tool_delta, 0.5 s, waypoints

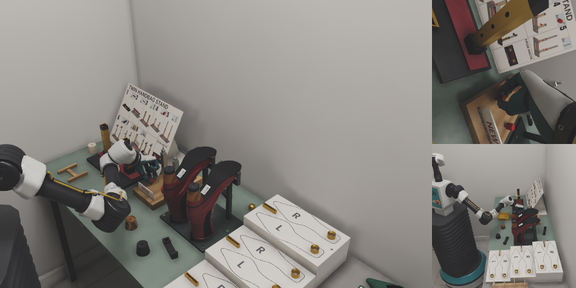R -268 1020 1392, 33 94 -10, 28 0 96, 8, tips 14 35 124, 25 56 126, 6 60 125, -10 40 64, -21 39 58. Base. Camera 1076, 0 52 85, 100 0 0

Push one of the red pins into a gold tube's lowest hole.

R485499456500499499492t501512496i498492497m500494497r500500495l500500496 B500500500
